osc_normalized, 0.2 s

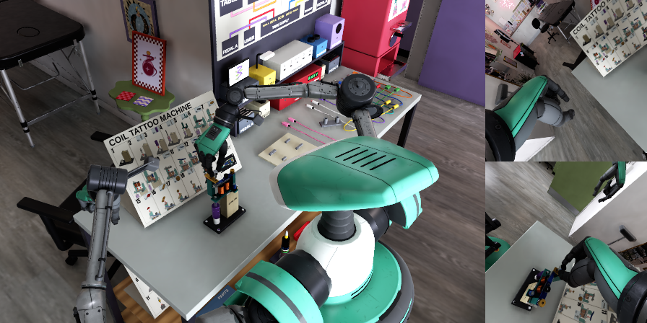R 465 -71 1123, -2 4 -100, -2 100 4, 4, tips 15 32 124, 16 58 126, 7 45 62, -10 43 56, -22 42 51. L 471 258 1200, 0 0 -100, -98 17 0, 10, tips 15 -29 124, 15 -64 126, 7 -44 74, -10 -40 66, -21 -39 59. Base. Camera -223 566 1950, 51 -56 -65, -74 -67 0

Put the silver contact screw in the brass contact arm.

[-0.002, -0.004, -0.009, 0.000, 0.000, 0.000, 1.00, 0.000, 0.000, 0.000, 0.000, 0.000, 0.000, 0.000, 0.000, 0.000, 0.000, 0.000, 0.000, 0.000, 0.000, 0.000, 0.000, 0.000, 0.000, 0.000, 0.000, 0.000, 0.81, 0.000, 0.000, 0.000, 0.000, 0.000, 0.000, 0.000, 0.000, 0.000, 0.000, 0.000, 0.000, 0.000, 0.000, 0.000, 0.000, 0.000, 0.000]
